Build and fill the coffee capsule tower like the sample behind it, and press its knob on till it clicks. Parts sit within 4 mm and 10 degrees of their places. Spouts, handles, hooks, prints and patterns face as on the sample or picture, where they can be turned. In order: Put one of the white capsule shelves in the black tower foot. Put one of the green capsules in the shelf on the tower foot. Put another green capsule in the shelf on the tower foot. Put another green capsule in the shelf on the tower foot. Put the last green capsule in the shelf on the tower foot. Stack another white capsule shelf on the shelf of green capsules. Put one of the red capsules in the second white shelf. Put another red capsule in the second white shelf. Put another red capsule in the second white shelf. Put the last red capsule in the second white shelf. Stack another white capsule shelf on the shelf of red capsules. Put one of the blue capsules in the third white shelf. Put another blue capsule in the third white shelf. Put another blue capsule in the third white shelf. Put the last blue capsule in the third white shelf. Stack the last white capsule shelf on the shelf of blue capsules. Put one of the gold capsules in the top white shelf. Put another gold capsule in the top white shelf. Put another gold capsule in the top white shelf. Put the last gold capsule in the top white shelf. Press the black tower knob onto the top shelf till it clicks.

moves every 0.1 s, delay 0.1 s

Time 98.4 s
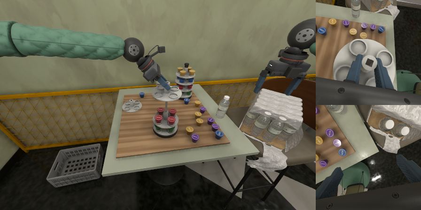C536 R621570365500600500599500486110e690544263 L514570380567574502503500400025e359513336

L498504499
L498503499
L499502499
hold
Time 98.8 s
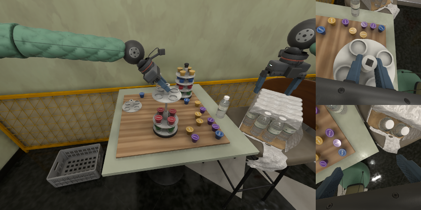C536 R621570365500600500599500486110e690544263 L514573380567574502503500400025e359514336

L499499499
hold
hold
L499507499
L499517499
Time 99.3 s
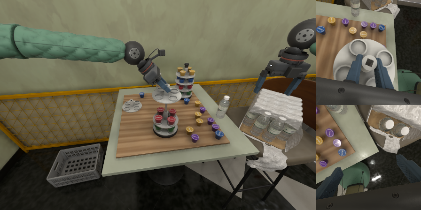C536 R621570365500600500599500486110e690544263 L514573380567574502503500400025e359514337

L499531499e504513509
L499540499e506515511
L499544498e507517512
L498541499e507518512
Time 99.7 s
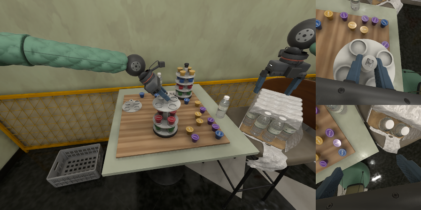C536 R621570365500600500599500486110e690544263 L514587380567574502503500400025e360518339

L498531499
L499516499500500500519
L499506498
L499501499
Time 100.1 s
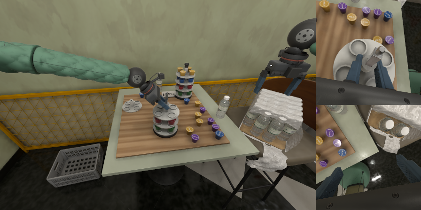C536 R621570364500600500599500486110e690544263 L514599379567574501503500400036e361523341

hold
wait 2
L492491499
L485483498
L481478498501499500500
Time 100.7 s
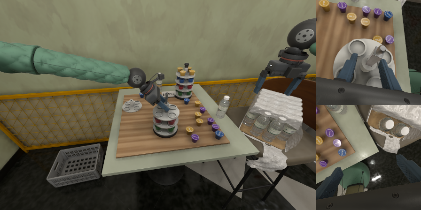C536 R621570365500600500599500486110e690544263 L513598380567574501503500400044e360523341

L482479500501498500500e488497489
L485487507500497501500e494497494
L490496516499496501511e501500501
L493503530499494502500e509501508
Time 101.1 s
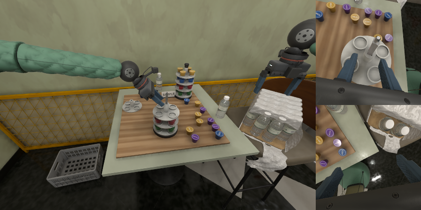C536 R621570365500600500599500486110e690544263 L506591381566575504505500400044e354521336

L494508543500491503500e514499512
L494513551500488504500e520498516
L495515552500487504500e525498519
L501516553500487504500e531497523
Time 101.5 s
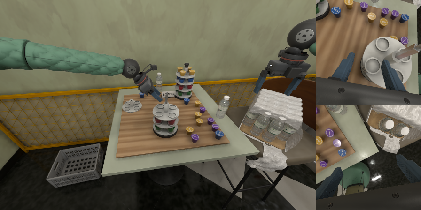C536 R621570365500600500599500486110e690544263 L504594397563577510517500401055e358520338

L507517551500488504500e538497526
L518518549499487504500e548495530
L527519544499487504500e555494531
L536518534499487503500e562492531
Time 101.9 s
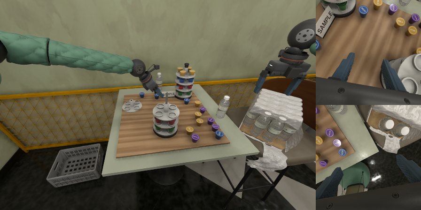C536 R621570364500600500599500486110e690544263 L507602418555581520534500406055e372517347

L542518527499487503500e567490529
L547515519499487503500e567499528
L550514514499488504500e564509526
L551515512499488503500e566512524
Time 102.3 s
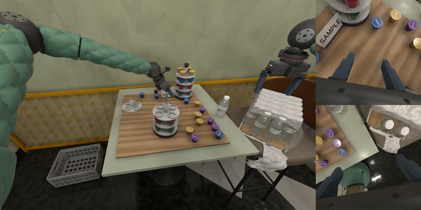C536 R621570364500600500599500486110e690544263 L523610430547584527550499414055e395513357

L550514513499488503500e569506519
L547515513498488503500e569507516
L541515513498489502500e562513513
L531516515499491502500
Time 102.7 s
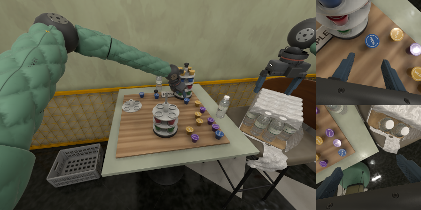C536 R620570364500600500599500486110e689544263 L543616436538587532564500423055e420514364

L522515516499493501500
L513512515500495501500
L507510511
L503505506500499500500
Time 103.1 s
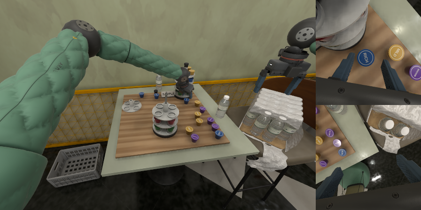C536 R620569364500600500599500486110e689544263 L554623443533588534572500430055e435518367

hold
hold
hold
hold
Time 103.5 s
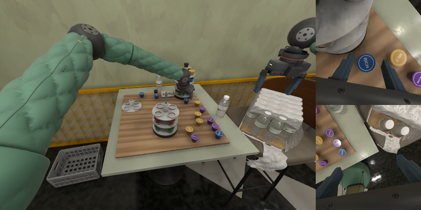C536 R620569364500600500599500486110e689544263 L555625445532588534572500431055e437520368

L499505499
L499512499500501500500
L498517499e505526507
L498516499e500530507
L498513499e500528506
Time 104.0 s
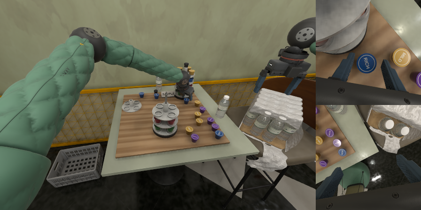C536 R620570364500600500599500486110e689544263 L555629445533588533572500430055e437524369

L499507499
L500502499
hold
hold
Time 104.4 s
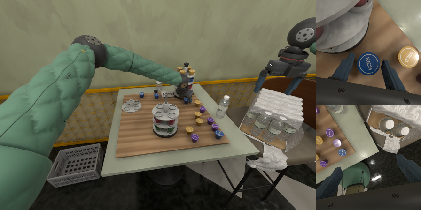C536 R620570364500600500599500486110e689544263 L555634445533589533572500430055e436529370

L499498499501500500484
hold
hold
hold
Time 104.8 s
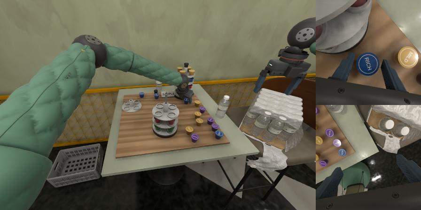C536 R620570364500600500599500486110e689544263 L555634445533588534572500430046e436529370

L499497498
L498489497
L496479495500498500496
L493469489500493500500
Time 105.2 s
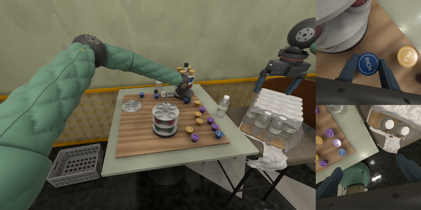C536 R620570364500600500599500486110e689544263 L555632444532588534572500430041e436528370

L491464482500488500500e502471493
L488465478500484500500e501471492
L488470476500482500500e496484495
L487474475499480500500e495488495
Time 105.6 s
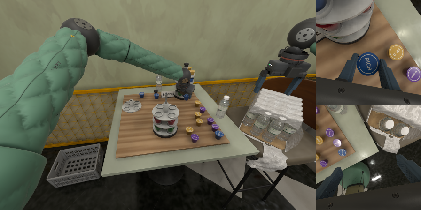C536 R620570364500600500599500486110e689544263 L552620438527588539581500442041e433515366

L487474475500480500500
L487475474500481500500
L487474473500482500500
L486474473500481500500e506478491
